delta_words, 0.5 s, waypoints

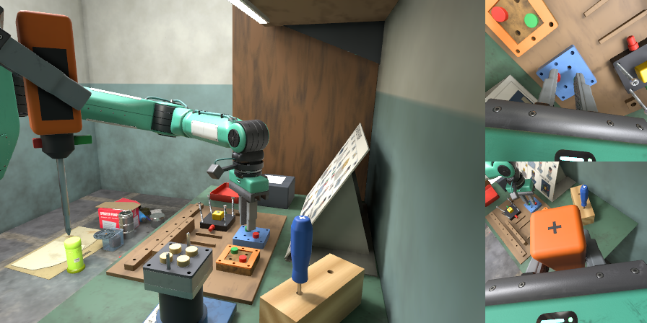R -173 13 324, 63 62 46, 59 0 -80, 42. L 14 326 702, 0 100 1, -46 -1 89, 24. Base. Camera 387, 0 24 97, 100 -1 0

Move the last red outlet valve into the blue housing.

R up 1 near 1 close 10 L left 14 up 8 near 114 tipaway 0 B500500500
